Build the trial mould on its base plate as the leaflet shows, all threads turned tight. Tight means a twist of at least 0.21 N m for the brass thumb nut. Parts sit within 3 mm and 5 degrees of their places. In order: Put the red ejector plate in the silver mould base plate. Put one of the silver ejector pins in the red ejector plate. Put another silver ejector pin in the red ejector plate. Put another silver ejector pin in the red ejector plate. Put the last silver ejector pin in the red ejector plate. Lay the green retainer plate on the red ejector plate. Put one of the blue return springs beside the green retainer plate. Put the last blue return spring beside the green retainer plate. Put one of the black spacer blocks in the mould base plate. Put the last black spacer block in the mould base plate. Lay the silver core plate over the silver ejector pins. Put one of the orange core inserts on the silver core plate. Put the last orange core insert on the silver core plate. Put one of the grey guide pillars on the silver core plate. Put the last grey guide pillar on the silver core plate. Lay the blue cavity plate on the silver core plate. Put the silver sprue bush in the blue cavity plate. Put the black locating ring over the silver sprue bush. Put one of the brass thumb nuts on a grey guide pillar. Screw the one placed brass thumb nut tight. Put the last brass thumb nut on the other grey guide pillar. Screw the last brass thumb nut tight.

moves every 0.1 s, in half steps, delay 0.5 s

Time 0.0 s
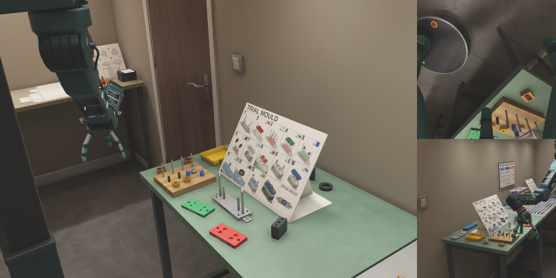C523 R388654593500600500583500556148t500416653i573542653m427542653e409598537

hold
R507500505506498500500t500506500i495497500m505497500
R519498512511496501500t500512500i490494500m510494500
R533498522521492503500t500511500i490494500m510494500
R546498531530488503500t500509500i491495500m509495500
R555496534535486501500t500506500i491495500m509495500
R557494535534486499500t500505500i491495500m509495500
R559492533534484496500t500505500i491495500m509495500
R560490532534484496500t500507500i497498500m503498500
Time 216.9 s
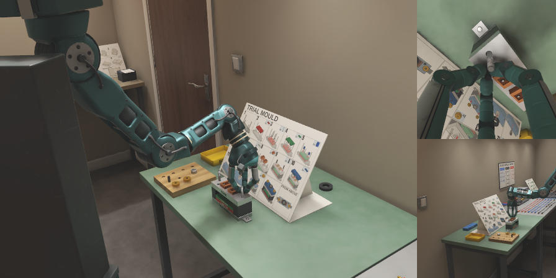C523 R517662523499600501422498563009t500490653i511506653m487507652e458606487

R500498500
R496484504498498500500
R486466510500494500500t500497500i502501500m498501500
R464452526500484498500
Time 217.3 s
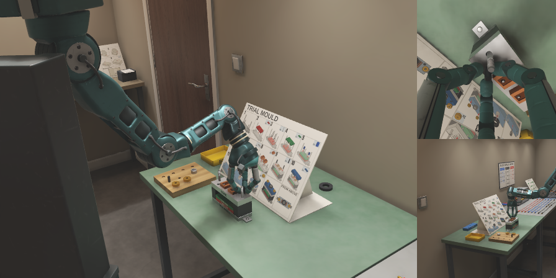C523 R517662523499600501422498563018t500484652i515508653m484509652e458606487

R440452542500474498500
R422462554500470498500
R416476558500472500500
R416492560500478500500
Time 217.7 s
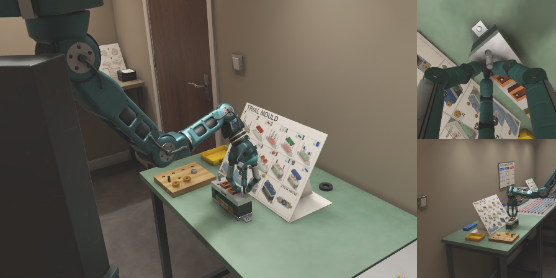C523 R515657524499600501420499560019t500482652i515509653m484509652e457606487

R416506562500484500500
R414520562500490502500
R412530564500494502500
R412534564
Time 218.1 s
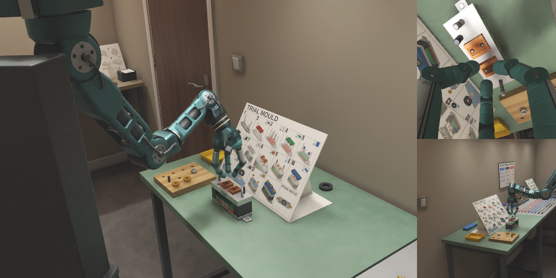C523 R499649536500600500409500542022t500481653i516509653m483510652e449608489

R412532564502496500500
R414532564502496500500
R414534562500496500500
R416532560500496502500
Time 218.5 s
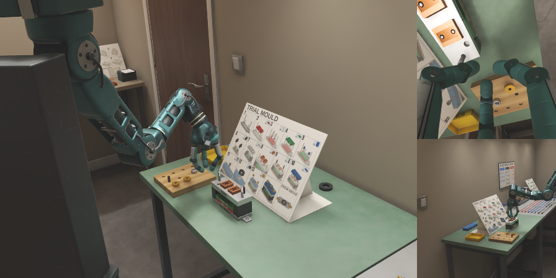C523 R482653548500600500407500536022t500481653i516509653m483510652e441608495

R422528556
R442520542502498500500
R464514526
R484506512
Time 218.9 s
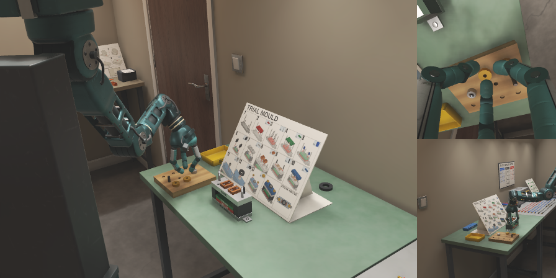C523 R461662564501600500406501533022t500481653i516509653m483510652e434603504

hold
R500500500
hold
R500500500
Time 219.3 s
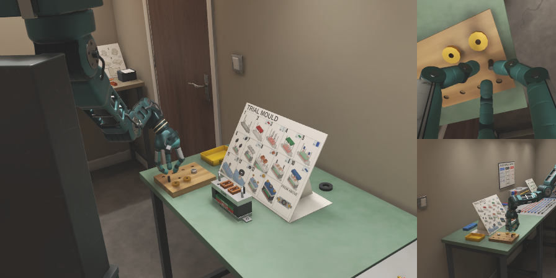C523 R450666572501600500405501532022t500481653i516509653m483510652e428596512

R500500500
R500508500
R500516500498500502500
R502522500
